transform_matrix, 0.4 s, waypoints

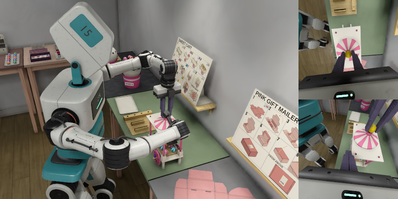R 436 -22 213, -34 62 -70, 88 48 0, 0. L 458 98 275, 0 0 -100, 85 52 0, 27. Base. Camera 481 -1050 1054, -8 85 -52, 99 10 1
right matrix: -0.337 0.877 -0.342 0.436 0.619 0.480 0.621 -0.022 0.709 -0.002 -0.705 0.213; gripper: 0.000
left matrix: -0.523 0.852 0.001 0.458 0.852 0.523 0.000 0.098 -0.001 0.001 -1.000 0.275; gripper: 0.027
base: 0.000 0.000 0.000

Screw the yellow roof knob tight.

right matrix: -0.337 0.877 -0.342 0.435 0.619 0.480 0.621 -0.023 0.709 -0.002 -0.705 0.212; gripper: 0.005
left matrix: -0.527 0.850 0.000 0.458 0.850 0.527 0.000 0.098 0.000 0.000 -1.000 0.274; gripper: 0.040
